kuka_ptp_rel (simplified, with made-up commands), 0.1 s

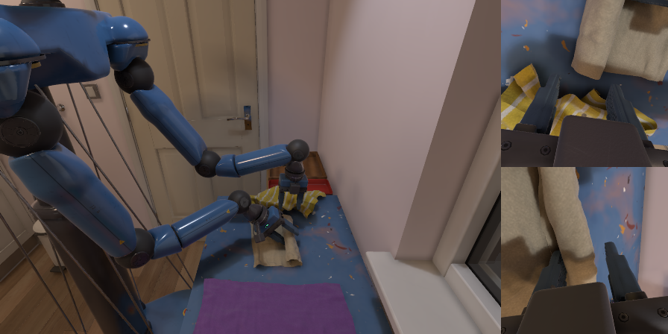R joints -40 9 85 -29 -58 -48, 558 64 855, 72 6 -69, 69 6 72, 47. L joints -4 27 80 1 -113 -81, 566 177 901, -10 -1 -99, -99 -8 10, 57. Torso joints 708. Base. Camera 494 -612 1504, -7 87 -48, 100 6 -5

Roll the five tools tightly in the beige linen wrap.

R: PTP_REL {A1 0.94, A2 2.06, A3 -1.17, A4 3.36, A5 -3.78, A6 -2.54}
R: GRIP(47.6)
L: PTP_REL {A1 0.07, A2 -0.12, A3 0.18, A4 0.02, A5 -0.03, A6 -0.06}
